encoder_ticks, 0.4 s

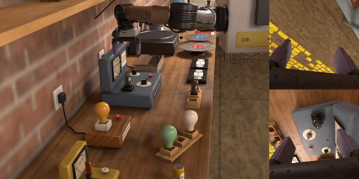R joints 102 17 83 124 81 89 -130, 155 -603 270, 6 0 -100, -20 -98 -1, 94. L joints 96 18 -85 92 -84 93 11, 521 4 290, 2 -6 -100, -90 -44 1, 94. Torso joints 402. Camera 1686 -504 679, -93 -4 -36, -3 100 -4
3207,2247,2991,3457,2969,3065,570,94,3140,2251,1082,3097,1089,3104,2173,94,402

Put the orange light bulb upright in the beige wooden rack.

3207,2248,2990,3456,2969,3065,569,94,3140,2249,1083,3097,1089,3104,2173,94,402
